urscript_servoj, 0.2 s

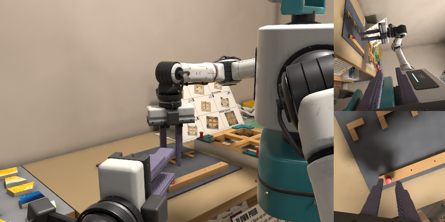R joints 74 46 -78 118 -99 96 132, 390 -176 91, -1 0 -100, -88 -47 1, 29. L joints -17 36 33 117 137 -97 -155, 270 227 250, 0 -100 0, 1 0 100, 30. Torso joints 354. Base. Camera 104 704 458, 31 -92 -23, -95 -32 -2
servoj([1.2990, 0.8028, -1.3528, 2.0569, -1.7213, 1.6789, 2.3028]) # right
rq_move(198) # right
servoj([-0.2994, 0.6355, 0.5783, 2.0443, 2.3989, -1.6918, -2.7073]) # left
rq_move(195) # left
set_torso([0.354])
set_base([0.000, 0.000, 0.0000])

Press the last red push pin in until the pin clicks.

servoj([1.2684, 0.8004, -1.3684, 2.0548, -1.7596, 1.6466, 2.3098]) # right
set_base([0.000, 0.000, 0.0004])
